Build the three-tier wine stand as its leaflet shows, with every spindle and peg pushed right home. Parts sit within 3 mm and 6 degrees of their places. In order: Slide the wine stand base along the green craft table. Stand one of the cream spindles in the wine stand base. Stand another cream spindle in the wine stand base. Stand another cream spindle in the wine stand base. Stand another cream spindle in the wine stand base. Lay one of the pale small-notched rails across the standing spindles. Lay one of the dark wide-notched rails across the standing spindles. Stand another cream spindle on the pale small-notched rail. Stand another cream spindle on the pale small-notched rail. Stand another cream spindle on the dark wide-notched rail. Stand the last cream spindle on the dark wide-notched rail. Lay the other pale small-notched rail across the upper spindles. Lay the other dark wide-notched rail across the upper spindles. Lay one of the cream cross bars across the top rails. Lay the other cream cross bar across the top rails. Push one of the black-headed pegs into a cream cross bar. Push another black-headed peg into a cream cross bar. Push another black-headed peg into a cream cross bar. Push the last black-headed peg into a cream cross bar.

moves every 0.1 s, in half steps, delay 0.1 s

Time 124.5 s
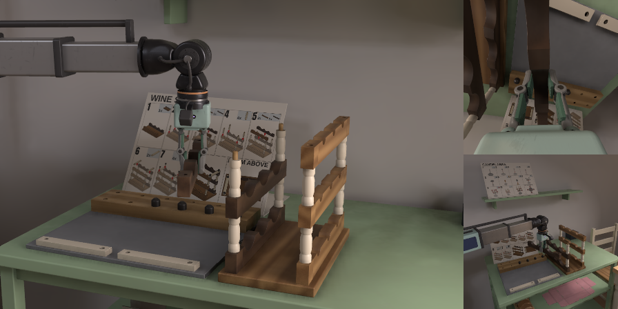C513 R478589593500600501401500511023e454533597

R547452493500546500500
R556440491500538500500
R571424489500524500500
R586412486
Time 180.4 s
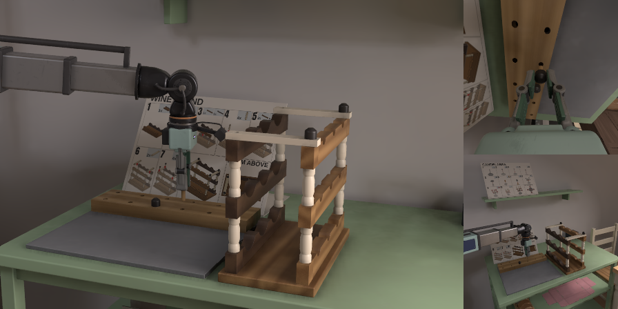C513 R469608631500600500484500401020e444551630

R553384494
R562388492500496500500
R570394490500496500500
R579398488500496500500
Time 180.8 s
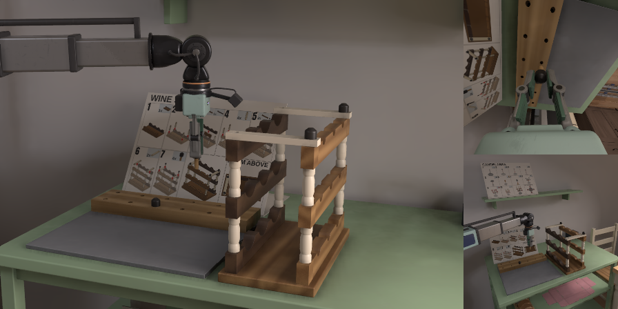C513 R478588630500600500486500401020e452534629

R585402490500496500500
R587406488500494500500
R589408489
R589410489500494500500
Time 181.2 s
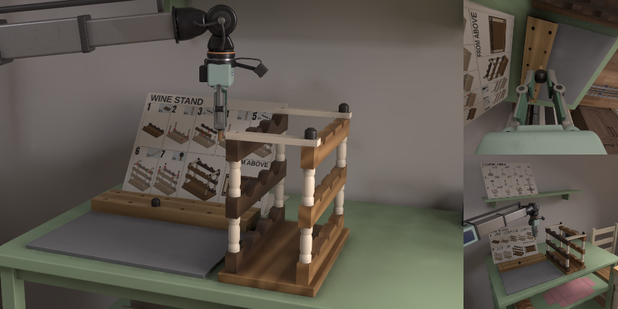C513 R492572628500600500489500401020e466519627

R591410489
R591410489500494500500
R594412488
R594420488500494500500
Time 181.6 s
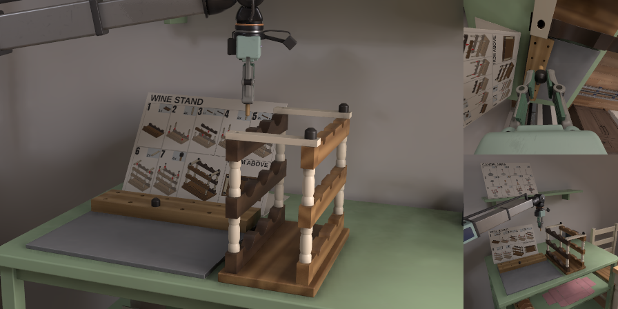C513 R510554626500600500493500400020e486502625

R596438486
R583468489500496500500
R555504493
R528524496
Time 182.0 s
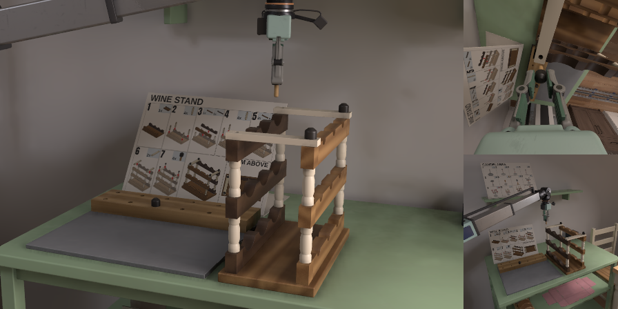C513 R524547624499600500495500400020e500495623

hold
hold
hold
hold
R498508501
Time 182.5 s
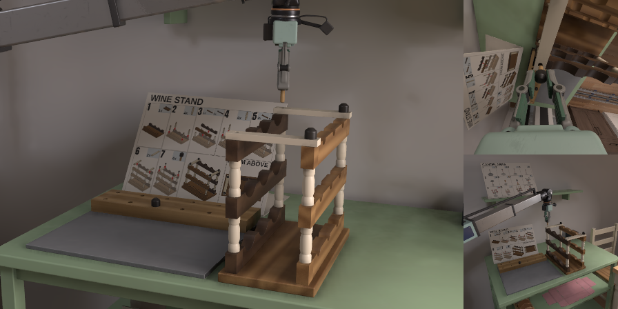C513 R525550623500600500495500400020e501497623

R498516501
R498522501
R498524500
R500526500
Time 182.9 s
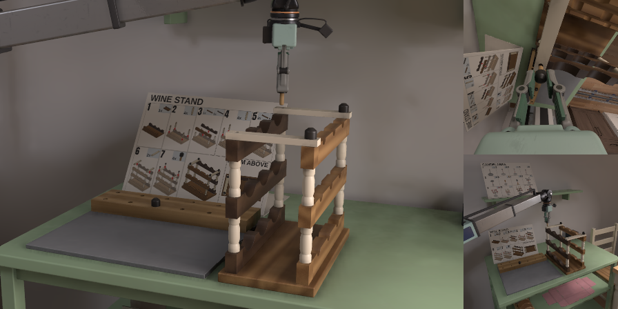C513 R525552624500600500495500400020e501500623

R500528500
R500530500
R500528500
R500526500
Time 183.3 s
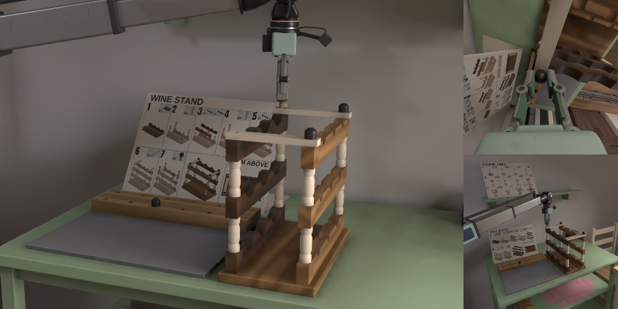C513 R525556624500600500495500400020e501503623

R500522500
hold
hold
hold
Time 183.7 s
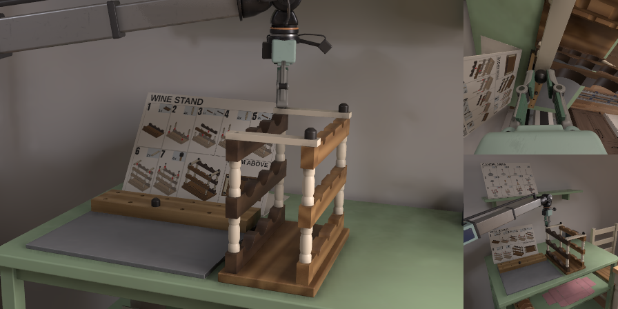C513 R525560624500600500495500400020e500507623

R502502500
hold
hold
R500502500
R500500500
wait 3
R500500500500500500520
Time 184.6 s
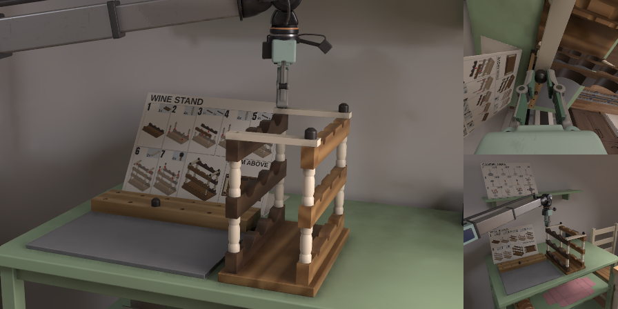C513 R525560624500600500495500400020e501506623

hold
hold
hold
hold
